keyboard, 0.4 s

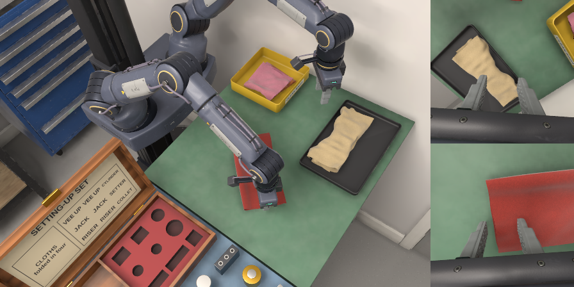R 36 1058 497, -1 100 7, -12 -7 99, 43. L 216 871 731, 0 100 0, -12 0 99, 43. Camera 1091, -9 83 55, 99 10 0

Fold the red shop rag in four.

R> f7
